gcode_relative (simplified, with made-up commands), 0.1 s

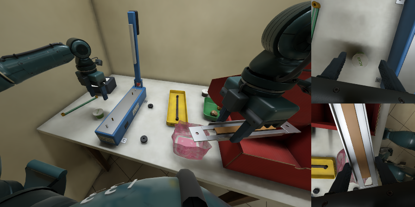R 320 -122 180, 0 0 -100, -94 -34 0, 49. L 442 391 107, -1 0 -100, -11 -99 0, 68. Base. Head 14 40. Camera 112 21 405, 74 19 -65, 25 -97 0

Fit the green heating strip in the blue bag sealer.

T1 G91 G1 X0.0 Y0.0 Z0.0 A0.0 B0.0 C0.0 S39.9
T2 G91 G1 X-5.6 Y20.5 Z-9.0
